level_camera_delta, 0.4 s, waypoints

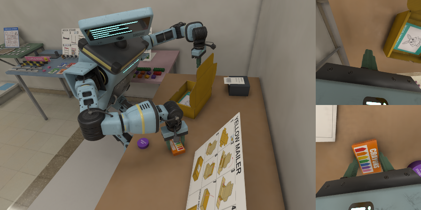R 3 704 579, 1 100 0, -96 1 -29, 57. L 198 578 1106, -1 100 0, -57 0 -82, 0. Base. Camera 720, -7 62 78, 99 12 0

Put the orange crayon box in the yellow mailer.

R500484500500500500483 L500500500500500500501 B500500500
